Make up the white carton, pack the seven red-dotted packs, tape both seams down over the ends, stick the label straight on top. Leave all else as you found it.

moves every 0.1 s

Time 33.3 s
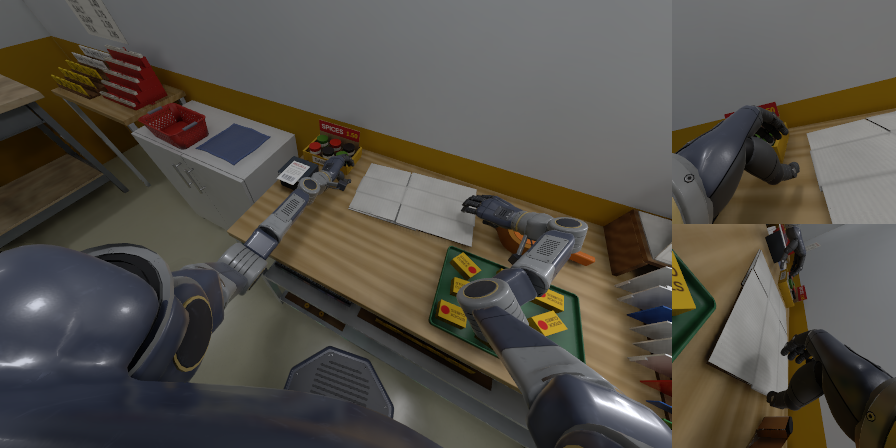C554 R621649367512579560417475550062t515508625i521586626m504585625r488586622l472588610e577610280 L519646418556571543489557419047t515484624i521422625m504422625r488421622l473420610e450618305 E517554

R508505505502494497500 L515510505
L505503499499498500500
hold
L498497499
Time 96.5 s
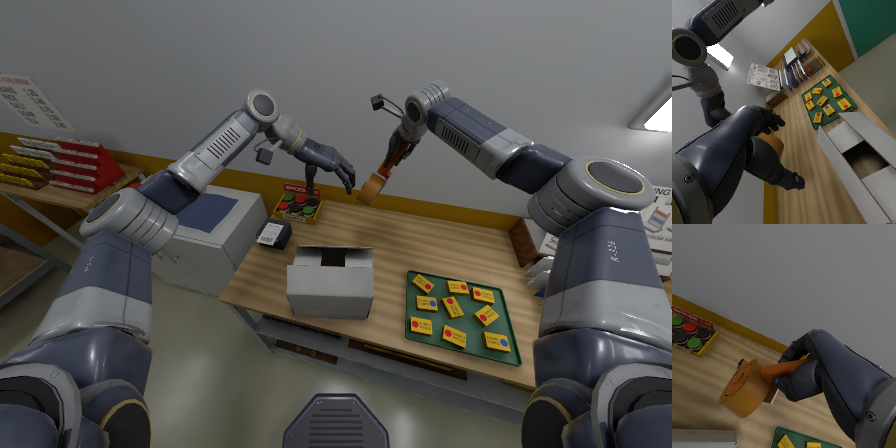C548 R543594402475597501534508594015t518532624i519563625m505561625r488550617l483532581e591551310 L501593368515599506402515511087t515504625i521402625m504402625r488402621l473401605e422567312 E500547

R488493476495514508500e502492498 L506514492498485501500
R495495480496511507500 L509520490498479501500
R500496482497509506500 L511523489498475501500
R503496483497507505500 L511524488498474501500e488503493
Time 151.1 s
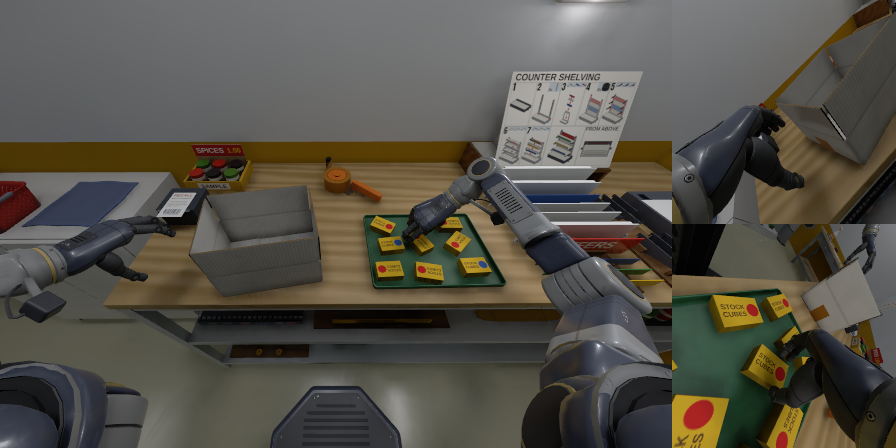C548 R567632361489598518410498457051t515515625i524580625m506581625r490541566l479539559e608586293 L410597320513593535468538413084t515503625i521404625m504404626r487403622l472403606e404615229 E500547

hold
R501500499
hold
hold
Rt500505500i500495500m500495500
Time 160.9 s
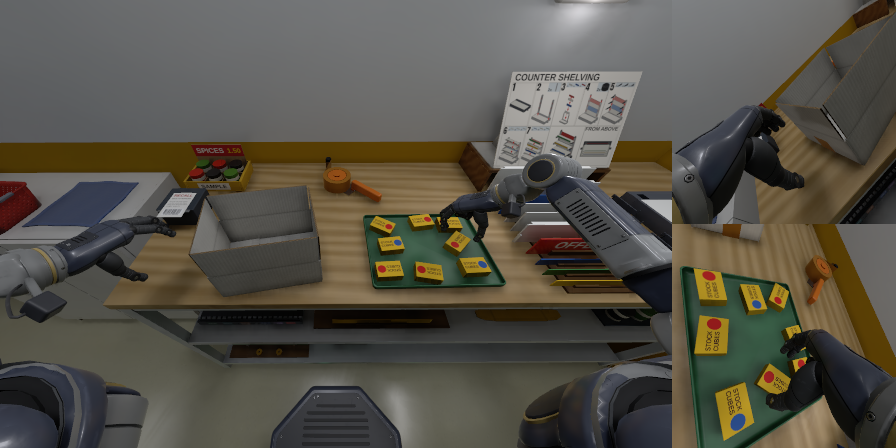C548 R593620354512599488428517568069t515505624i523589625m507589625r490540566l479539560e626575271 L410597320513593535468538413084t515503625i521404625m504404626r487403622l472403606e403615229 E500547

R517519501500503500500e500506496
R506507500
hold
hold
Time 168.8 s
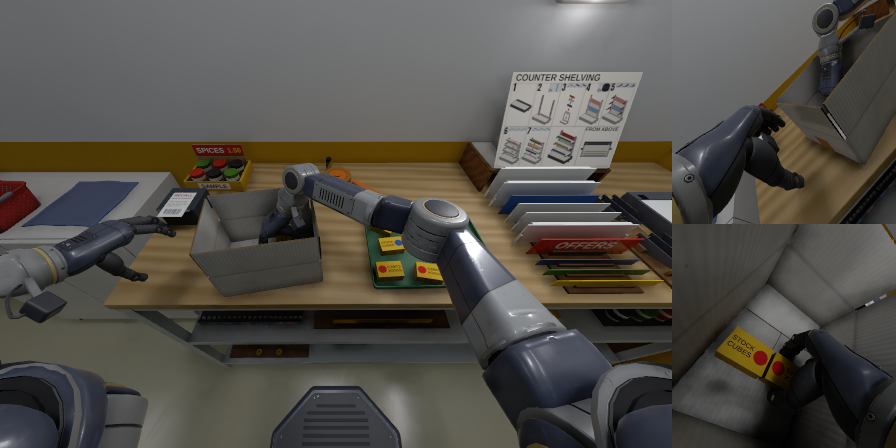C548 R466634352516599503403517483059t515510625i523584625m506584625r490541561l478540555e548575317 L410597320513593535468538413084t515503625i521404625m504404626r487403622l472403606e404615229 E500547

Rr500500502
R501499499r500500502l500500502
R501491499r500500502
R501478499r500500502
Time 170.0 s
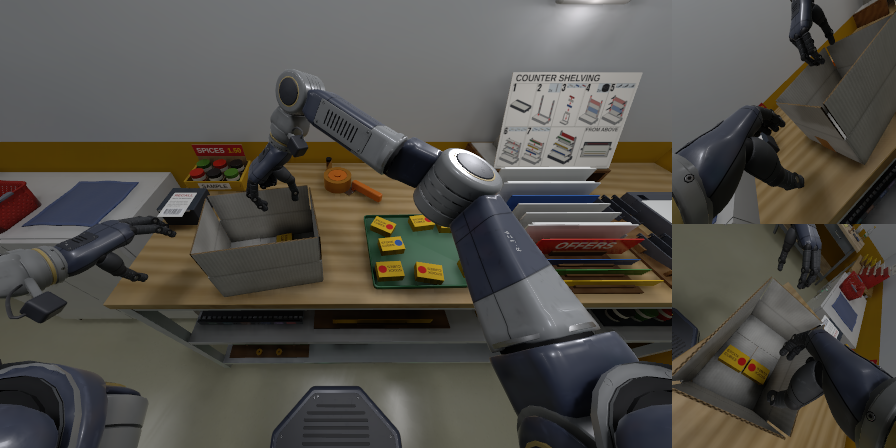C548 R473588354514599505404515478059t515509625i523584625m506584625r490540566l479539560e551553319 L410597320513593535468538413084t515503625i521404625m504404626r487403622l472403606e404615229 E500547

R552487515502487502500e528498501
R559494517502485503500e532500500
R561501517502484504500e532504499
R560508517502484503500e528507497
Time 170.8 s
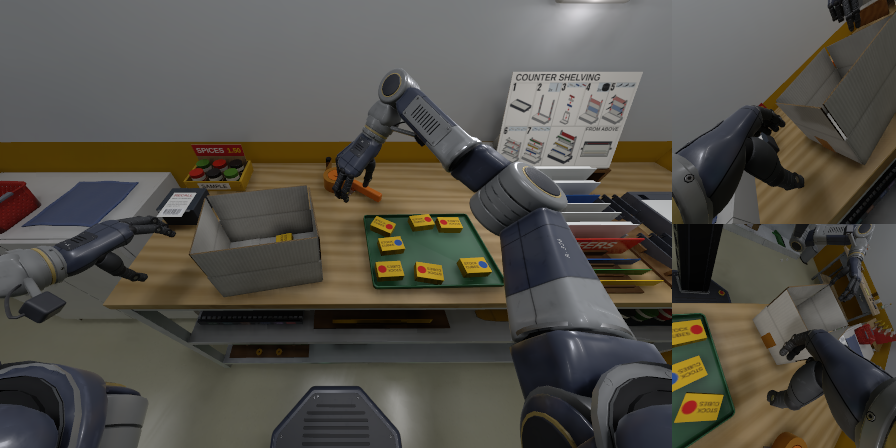C548 R520596370498599516424509435059t515509625i523584625m506584625r490540566l479539560e575559317 L410597320513593535468538413084t515503625i521404625m504404626r487403622l472403606e404615229 E500547

R545546512503482503500
R543547512503483503500
R535544509503486503500
R524538506502492502500
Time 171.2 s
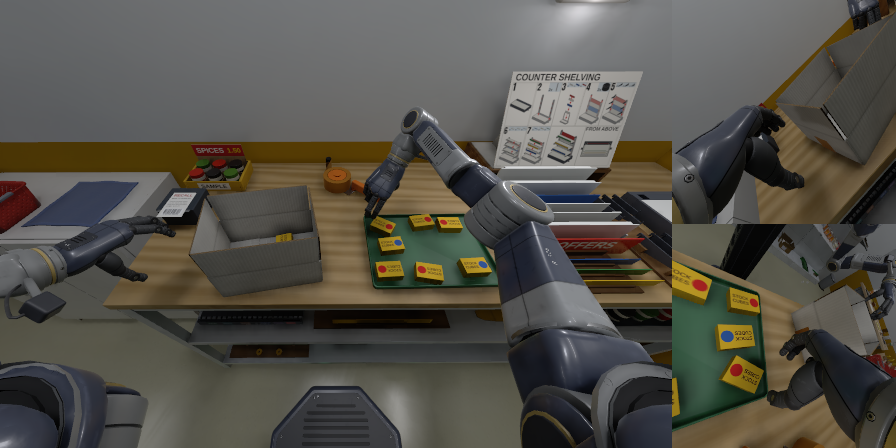C548 R538617375488598518442508419059t515509625i523584625m506584625r490540566l479539560e575567317 L410597320513593535468538413084t515503625i521404625m504404626r487403622l472403606e404615229 E500547

R514526503501496500500
R505510500
R501501499
hold
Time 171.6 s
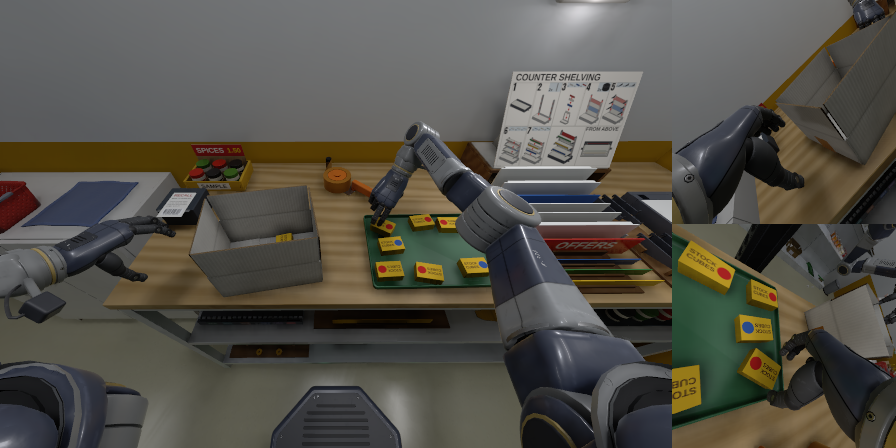C548 R541624376487598518445508417059t515509625i523584625m506584625r490540566l479539560e572569317 L410597320513593535468538413084t515503625i521404625m504404626r487403622l472403606e404615229 E500547

hold
R498513499500499500500t500502500i500499500m500499500
R496526499t500507500i500497500m500497500r500500499l500500499
R496526498t500502500i500499500m500499500r500500501
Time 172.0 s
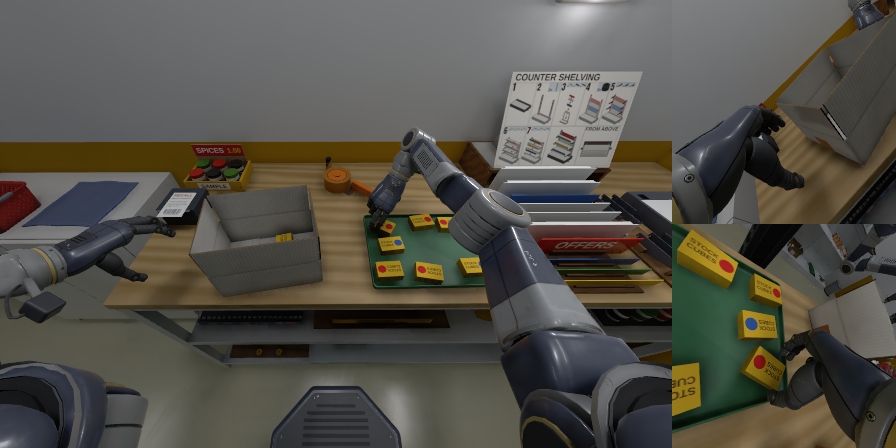C548 R540630376487598518446508416056t515512625i523582625m506583625r490540565l479539560e569571318 L410597320513593535468538413084t515503625i521404625m504404626r487403622l472403606e404615229 E500547

R499519498t500505500i500497500m500497500r500500499
R501509498t500499500i500499500m500499500r500500501l500500501
hold
hold
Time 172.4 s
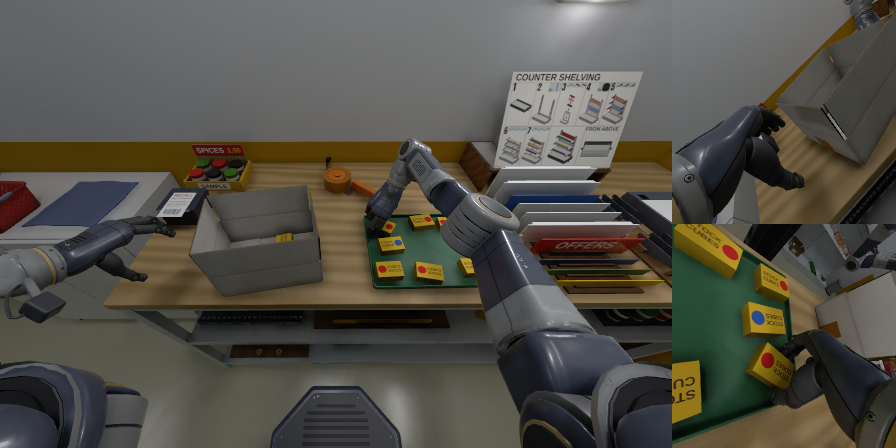C548 R540635376487598518446508416052t515514625i523581625m506581626r490540566l479539560e567573318 L410597320513593535468538413084t515503625i521404625m504404626r487403622l472403606e404615229 E500547

hold
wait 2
R500500497
hold
hold
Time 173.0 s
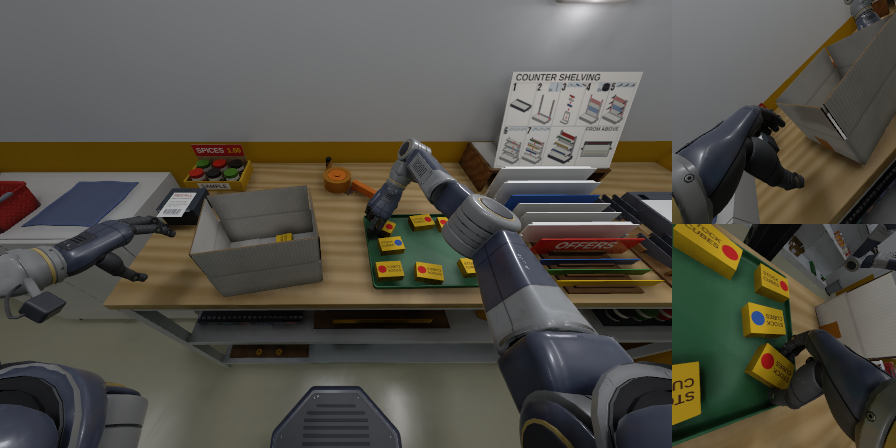C548 R540635376487598518446508416053t515513625i523581625m506581626r490540566l479539560e568574317 L410597320513593535468538413084t515503625i521404625m504404626r487403622l472403606e404615229 E500547

hold
Rt500505500i500495500m500495500
hold
Ri500495500m500495500
Rt500501500i500499500m500499500
Rt500506499i500498500m500498499r500500499l500500499
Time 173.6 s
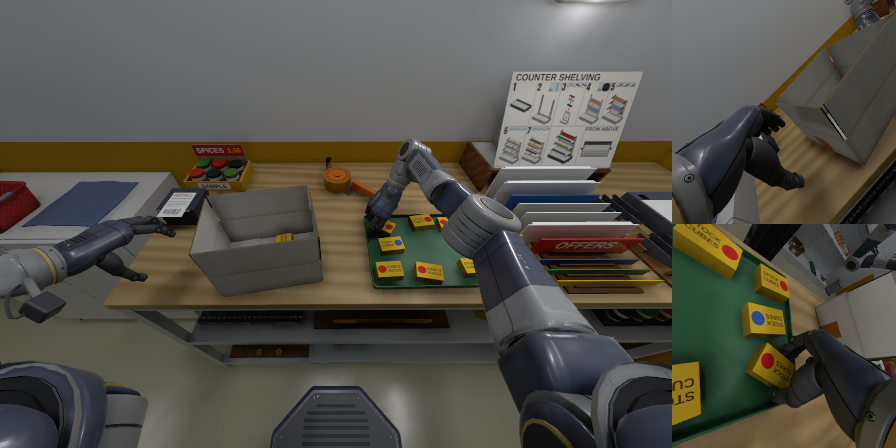C548 R540635376487598518446508416046t515515625i524576626m506577626r490540566l479539560e568574317 L410597320513593535468538413084t515503625i521404625m504404626r487403622l472403606e404615229 E500547

Rt501510498i500496499m500496498r500500497l501500497
Rt501512498i500495499m500495498
Ri499493499m500493499r500500497l501501497
Rr500500497l501500497
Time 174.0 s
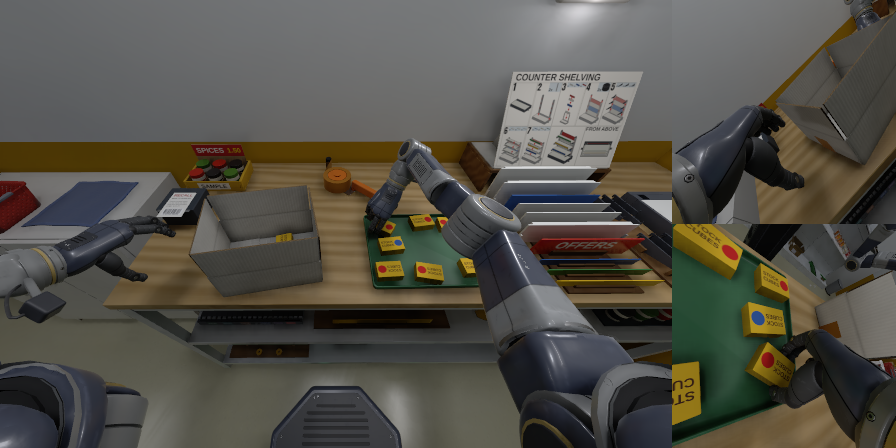C548 R540635376487598518446508416043t515518624i523576625m506576625r490540563l479539556e568574317 L410597320513593535468538413084t515503625i521404625m504404626r487403622l472403606e404615229 E500547

Rt500511499r500500497l501500498
Rr500500497l500500498
R499488498
R497468497i500495499r500501497l500500498e514487499
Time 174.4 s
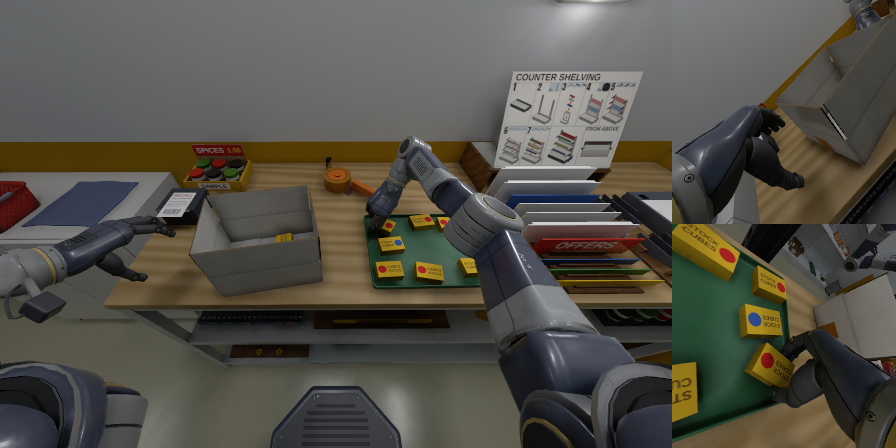C548 R539631376487598518446508416043t515517624i523575625m506576625r490540559l479539554e568573317 L410597320513593535468538413084t515503625i521404625m504404626r487403622l472403606e404615229 E500547

R491453493501502500500e523482499
R482445488500505500500m500495499l500501498
R474443486500508501500r499501498
R469446484500511501500
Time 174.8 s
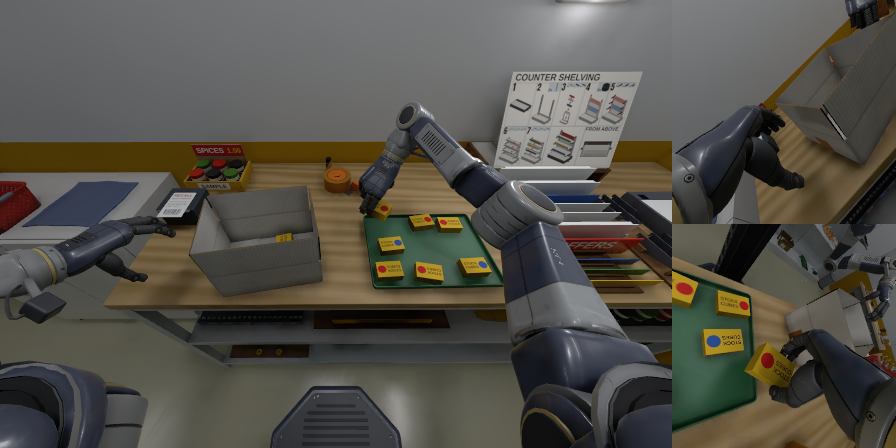C548 R530608372489597520438509422043t515517624i524575625m506576625r490541557l479540552e578566316 L410597320513593535468538413084t515503625i521404625m504404626r487403622l472403606e404615229 E500547

R465447483500514500500e506483500
R464448483500515500500r500502499l500501499e501480500
R463451482499515500500e497479500
R461457481499515501500
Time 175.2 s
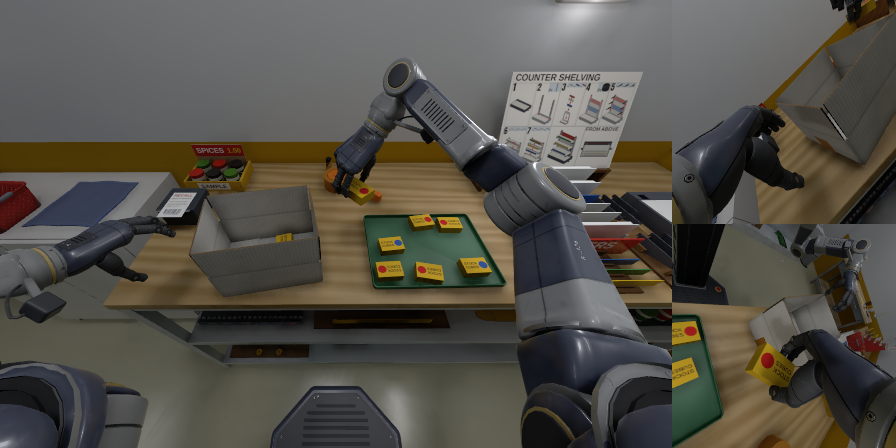C548 R513585364494597522422509438043t515517624i524575625m506576625r490543556l478541551e579557316 L410597320513593535468538413084t515503625i521404625m504404626r487403622l472403606e404615229 E500547

R457467479500514501500
R452479477500513500500
R448491475500513500500e482492504
R444499474500513501500e479494504
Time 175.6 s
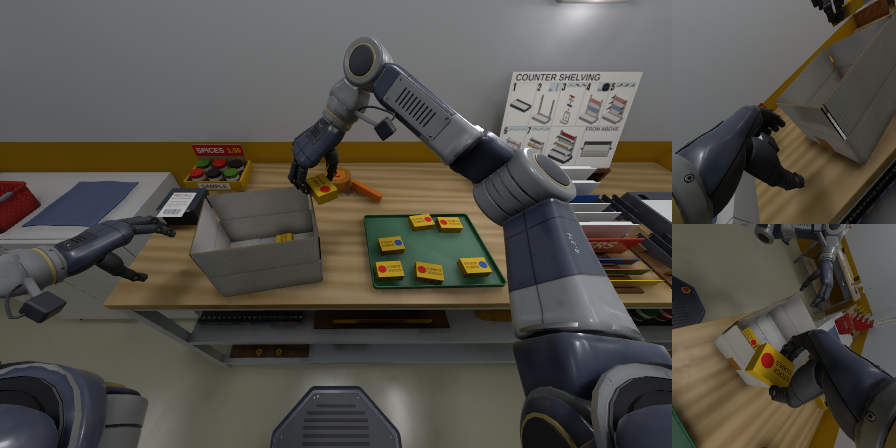C548 R491578354499597523411509455043t515517624i524575625m506576625r490543556l478541551e573553317 L410597320513593535468538413084t515503625i521404625m504404626r487403622l472403606e404615229 E500547

R442504473500513501500e474496504
R442506472500513501500e469496504
R443507473500513501500e467496502
R446509475500512501500e465494500
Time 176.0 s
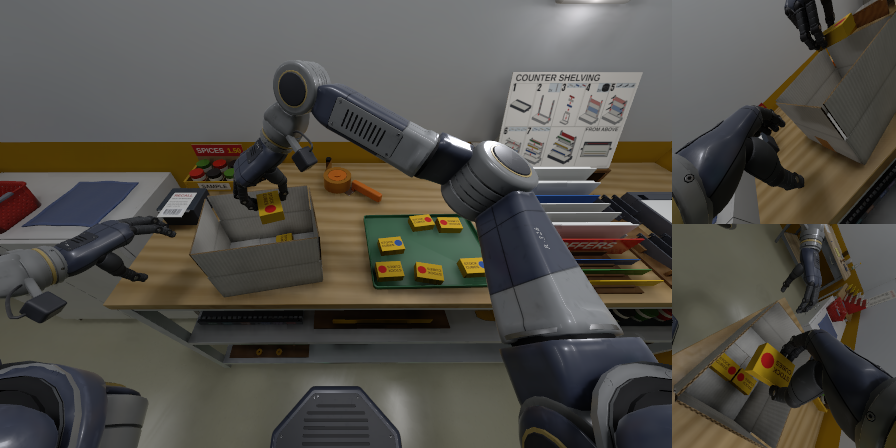C548 R465581343502598522404509473043t515517624i524575625m506576625r490543556l478541551e560550319 L410597320513593535468538413084t515503625i521404625m504404626r487403622l472403606e404615229 E500547

R455516479500510500500
R467525484500508500500
R480537490500505501500
R492547495501502501500
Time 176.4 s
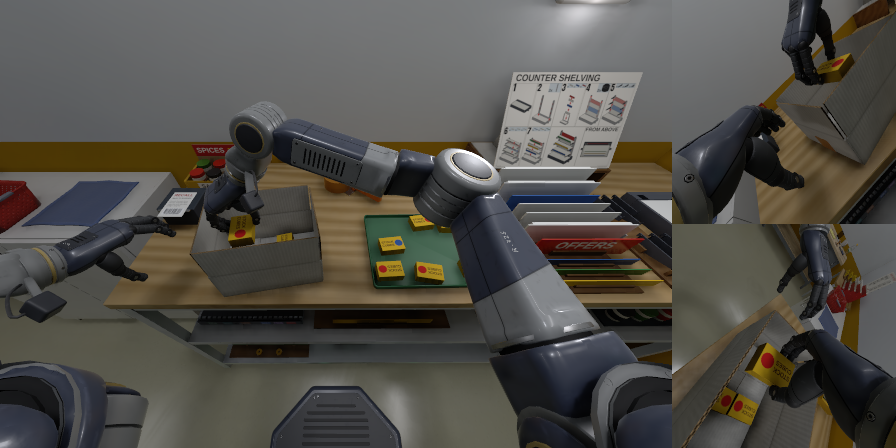C548 R452594337505598522402509483043t515517624i524575625m506576625r490543556l478541551e550553319 L410597320513593535468538413084t515503625i521404625m504404626r487403622l472403606e404615229 E500547

R499553498e502526502
R501554499e504526500
R501554499e501527499 Le500500500
R501552499e501527498
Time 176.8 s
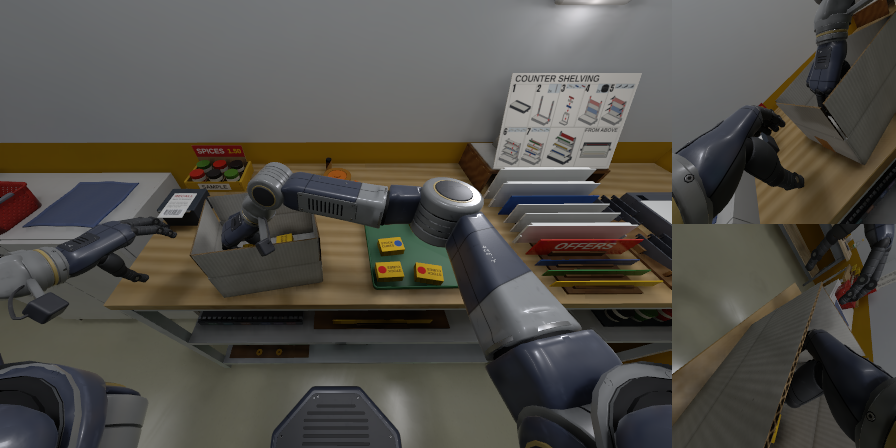C548 R451620337505597522402509483043t515517624i524575625m506576625r490543556l478541551e550565319 L410598320513593535468538413084t515503625i521404625m504404626r487403622l472403606e405615229 E500547

R501544499e498522498
R501532499
R502522499
R501512499
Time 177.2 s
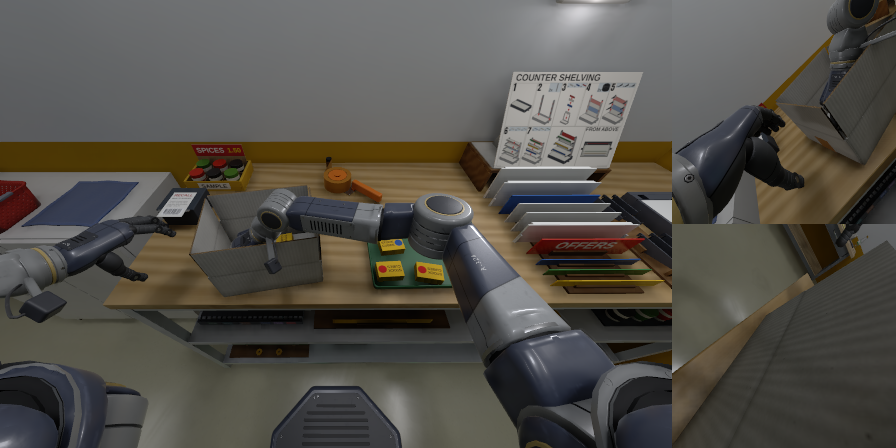C548 R451633337505597522402508483043t515517624i524575625m506576625r490543556l478541551e550573318 L410597320513593535468538413084t515503625i521404625m504404626r487403622l472403606e404615229 E500547

R501506499
hold
hold
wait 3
R502499500
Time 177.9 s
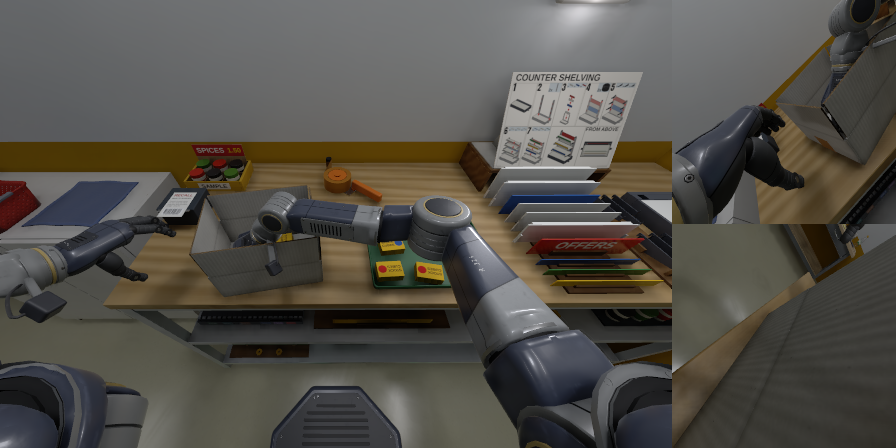C548 R451634337505597522402508483043t515517624i524575625m506576625r490543556l478541551e550574318 L410597320513593535468538413084t515503625i521404625m504404626r487403622l472403606e404615229 E500547

hold
hold
hold
Rt500506499i500497500m500497499
Rt501500500i500499500m500499500
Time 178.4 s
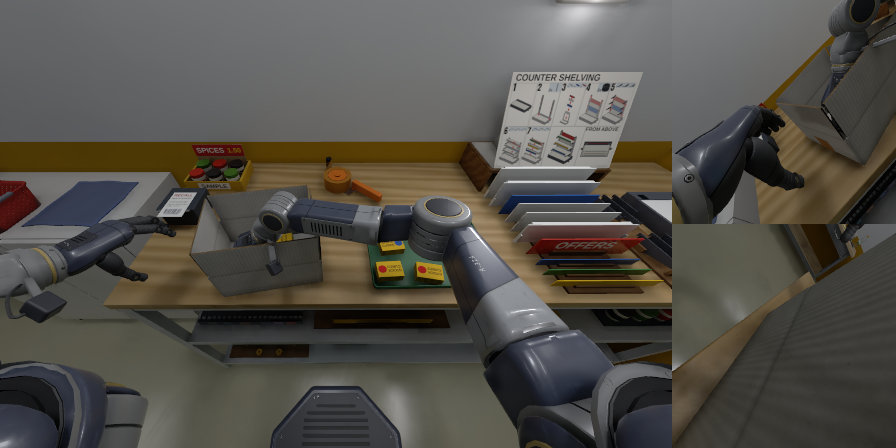C548 R451634337505597522402508483044t515517624i524576625m506576625r490543556l478541551e550574318 L410597320513593535468538413084t515503625i521404625m504404626r487403622l472403606e404615229 E500547

Rt500498500i500501500m500501500
Rt500498500i500503500m500503500
Rt500497500i500504500m500504500
Rt500496500i500505500m500505500r500499502l500499501
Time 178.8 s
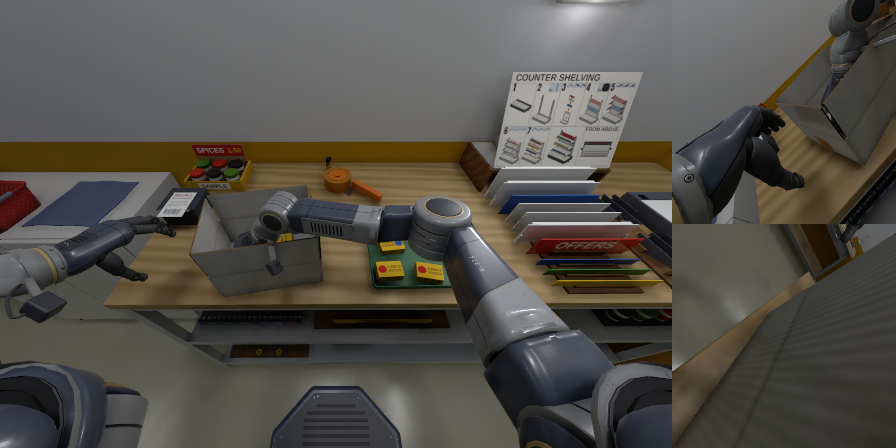C548 R451634337505597522402508483051t515513625i524579625m506580625r490543556l478541551e550574318 L410597320513593535468538413084t515503625i521404625m504404626r487403622l472403606e404615229 E500547

Rr500496504l501498505
Rr500499505
Rr500499503
R501499499r500501504l500500502
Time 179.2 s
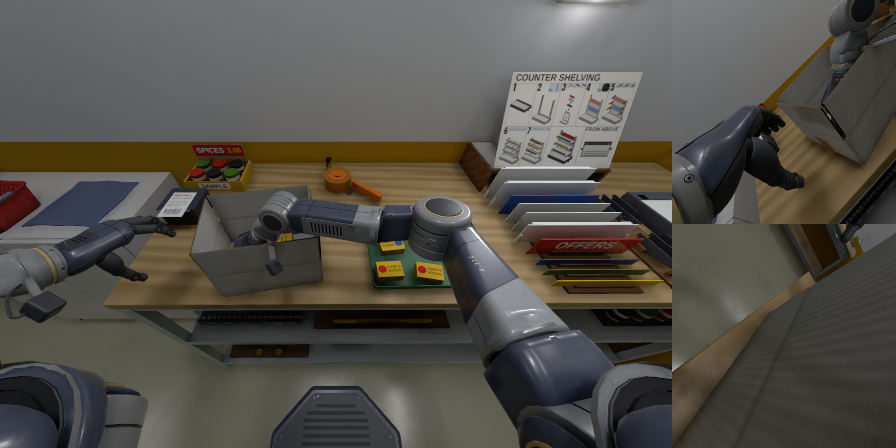C548 R451634337505597522402508483056t515511625i524582625m506582625r490541561l479539556e550574318 L410597320513593535468538413084t515503625i521404625m504404626r487403622l472403606e404615229 E500547

R501498499l500500502
Rr500500503
R501490499r500500502l500500502
R501476499
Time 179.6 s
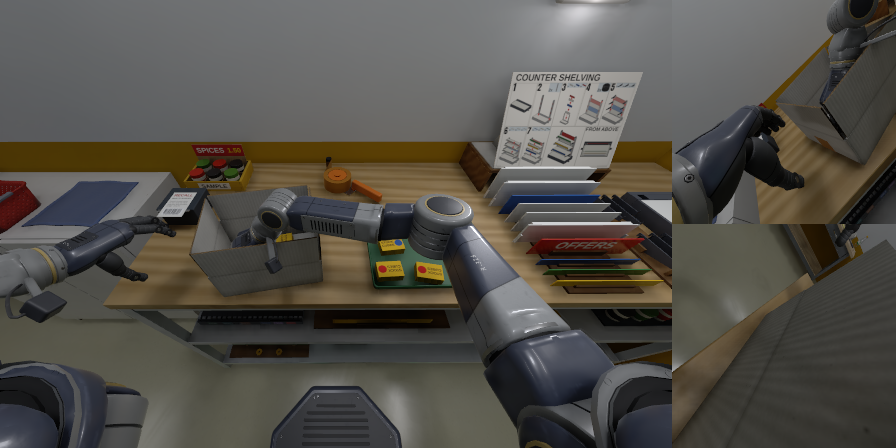C548 R451631337505597522402509483056t515511625i524582625m506582625r490541565l478539558e550573318 L410597320513593535468538413084t515503625i521404625m504404626r487403622l472403606e404615229 E500547

R501460499r500499501l500500502e501479503
R501446499r500499501l501500501e500472503
R501437499500501500500r500499501e498468502
R501435499e495466500
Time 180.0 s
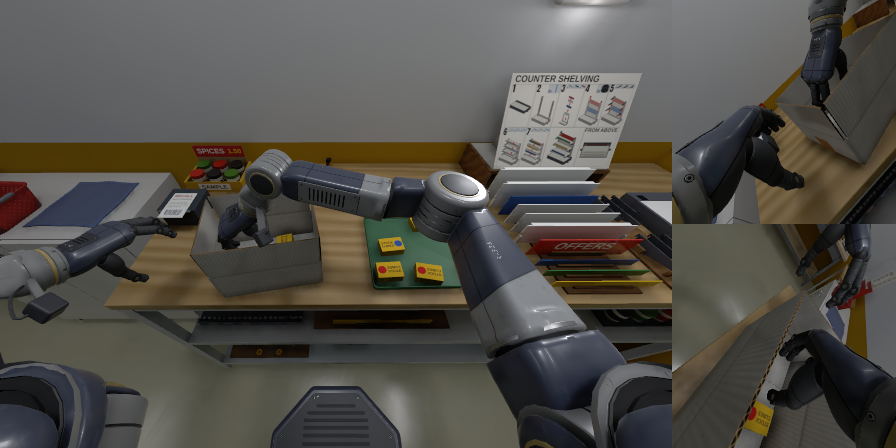C548 R451607337504597522402508484056t515511625i524582625m506582625r490540566l479539559e551563319 L410598320513593535468538413084t515503625i521404625m504404626r487403622l472403606e405616229 E500547

R506440500499502500500e501469499
R516449503499504500500
R530462507499508501500
R545477511499512501500
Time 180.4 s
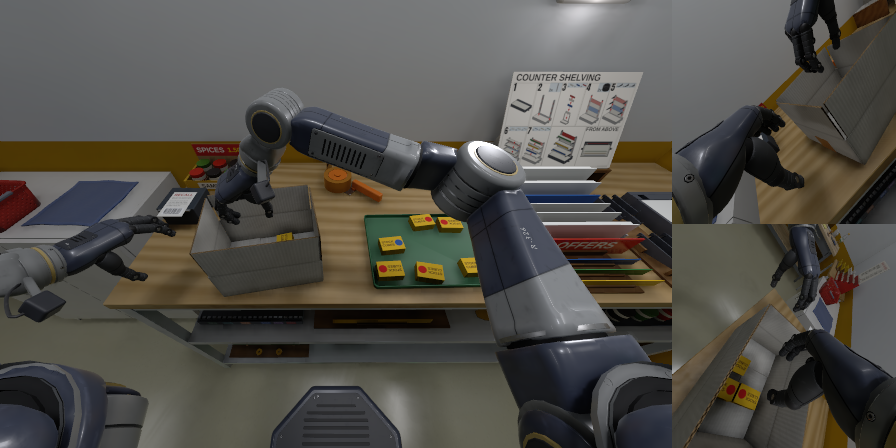C548 R461586340506598520401507493056t515511625i524582625m506582625r490540566l479539559e556551319 L410597320513593535468538413084t515503625i521404625m504404626r487403622l472403606e404615229 E500547

R556489515498516501500e550492496
R561496516498518501500e554495492
R563499516498518501500e554500488
R564499517498518502500e552502484
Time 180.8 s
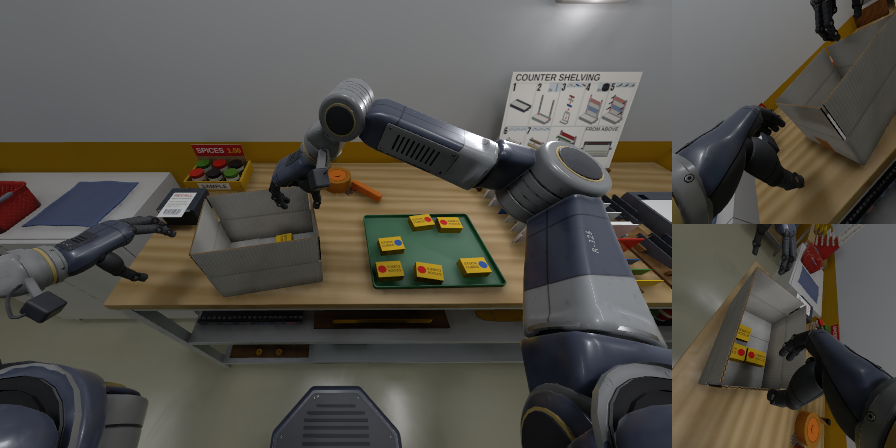C548 R488585347508598516402505520056t515511625i524582625m506582625r490540566l479539559e579549315 L410597320513593535468538413084t515503625i521404625m504404626r487403622l472403606e404615229 E500547

R564500517498519502500e549501480
R563504516498520501500e544503478
R562508517498521501500e541506476
R562513517497522502500e537508475
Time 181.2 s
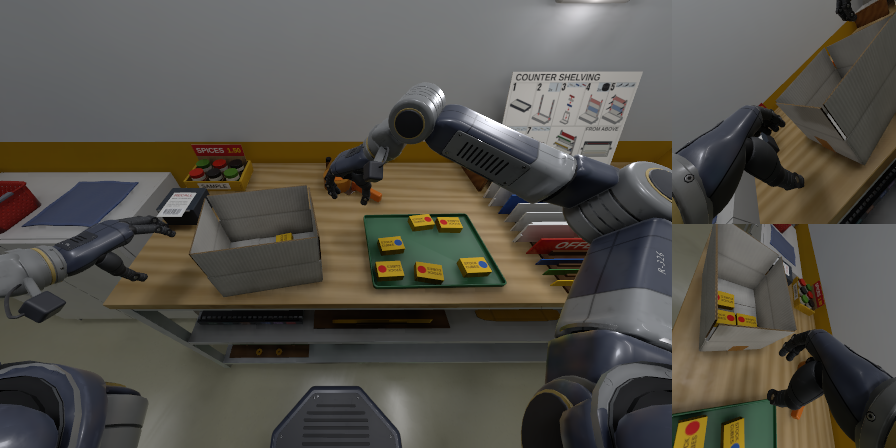C548 R516587355509599510413503550056t515511625i524582625m506582625r490540566l479539559e600551305 L410597320513593535468538413084t515503625i521404625m504404626r487403622l472403606e404615229 E500547

R561518516497524502500e533508474
R561521516497525501500e529507474
R560522516497526501500e525508475
R560522516498526502500e522509476
